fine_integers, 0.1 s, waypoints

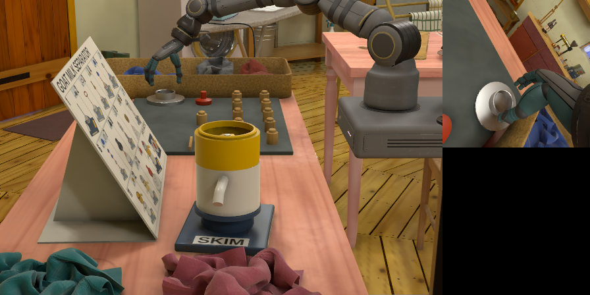R 640 -210 891, 2 -3 -100, 94 34 0, 66, tips 13 0 105, 18 78 105, 3 78 105. Base. Camera 474 1796 1343, 1 -95 -31, -100 0 0
64035,-20976,89059,17848,25455,-271,6601,1277,-33,10474,1795,7810,10550,345,7847,10515,0,0,0

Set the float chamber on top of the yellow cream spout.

64020,-20976,86864,17753,25582,-316,6603,1285,43,10433,1703,7863,10545,418,7891,10515,10,-44,-1
